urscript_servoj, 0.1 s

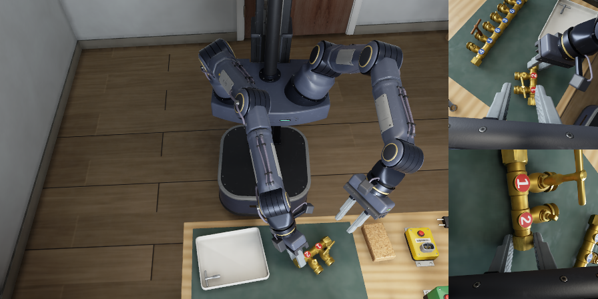R joints -27 85 -44 27 45 55 56, 741 78 828, 35 35 -87, 69 53 50, 28. L joints -1 47 -2 44 10 67 118, 706 182 1014, 36 -44 -82, -81 -58 -5, 33. Torso joints 445. Camera 1146 -65 1941, -58 -7 -81, -6 100 -4
servoj([-0.4744, 1.4756, -0.7714, 0.4723, 0.7802, 0.9623, 0.9803]) # right
rq_move(191) # right
servoj([-0.0087, 0.8283, -0.0320, 0.7752, 0.1677, 1.1651, 2.0564]) # left
rq_move(178) # left
set_torso([0.445])

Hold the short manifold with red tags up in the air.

servoj([-0.4741, 1.4736, -0.7716, 0.4709, 0.7793, 0.9640, 0.9818]) # right
rq_move(255) # right
servoj([-0.0087, 0.8296, -0.0320, 0.7731, 0.1677, 1.1662, 2.0564]) # left
